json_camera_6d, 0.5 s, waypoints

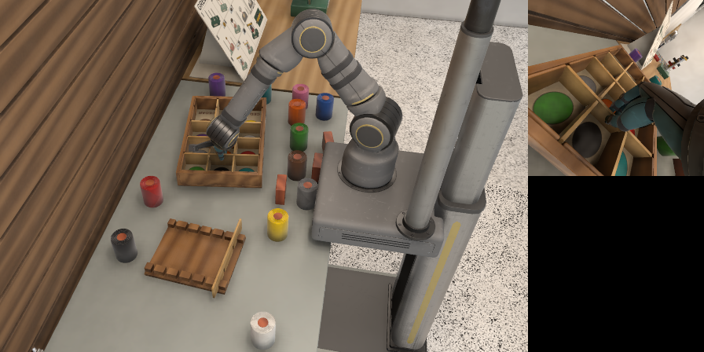R -118 -58 1505, -2 67 74, -3 -74 67, 1, tips 13 32 104, 18 46 105, 4 45 105. Base. Camera 1878, 0 -70 -71
{"arm": {"position": [-0.118, -0.058, 1.505], "rotation": [-0.999, 0.012, -0.035, -0.032, -0.739, 0.673], "gripper": 0.001, "thumb": [0.013, 0.032, 0.104], "index": [0.018, 0.046, 0.105], "middle": [0.004, 0.045, 0.105]}, "base": [0.000, 0.000, 0.000]}

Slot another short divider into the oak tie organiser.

{"arm": {"position": [-0.118, -0.072, 1.469], "rotation": [-0.996, 0.057, -0.071, -0.090, -0.736, 0.671], "gripper": 0.007, "thumb": [0.013, 0.028, 0.105], "index": [0.018, 0.050, 0.106], "middle": [0.004, 0.049, 0.105]}, "base": [0.000, 0.000, 0.000]}
